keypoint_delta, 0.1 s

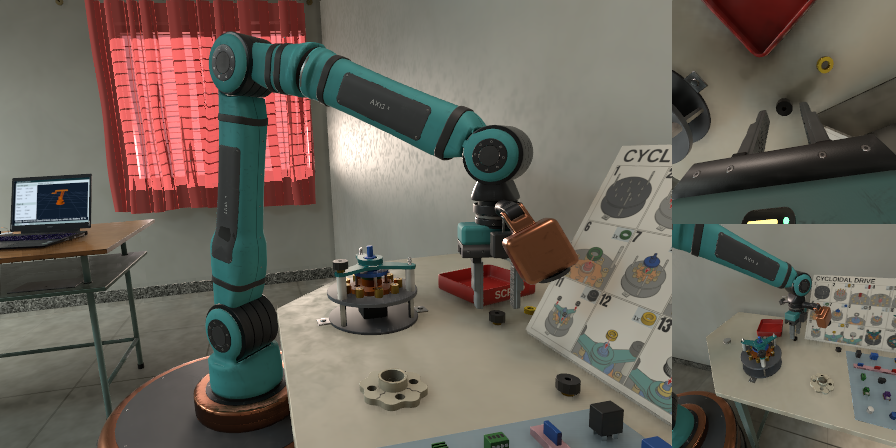R 237 242 637, -1 100 0, 99 1 -12, 44. Camera 282, -1 17 99, 100 6 0

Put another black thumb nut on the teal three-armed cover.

R499502499501501501501501500
